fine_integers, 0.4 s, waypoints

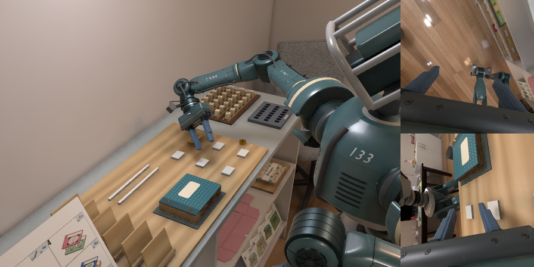R 265 -506 99, -12 81 -57, 58 -41 -70, 46. L 393 339 265, 0 0 -100, 0 -100 0, 110. Base. Camera 633 662 827, -25 -83 -49, -96 28 2
26451,-50648,9884,-20585,-7421,-2266,4615,39325,33928,26528,31408,22,2,11000,0,0,0

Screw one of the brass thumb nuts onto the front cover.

24007,-55158,8815,-20697,-13653,-1233,3767,39312,33908,26503,31408,26,5,11000,-54,34,-5
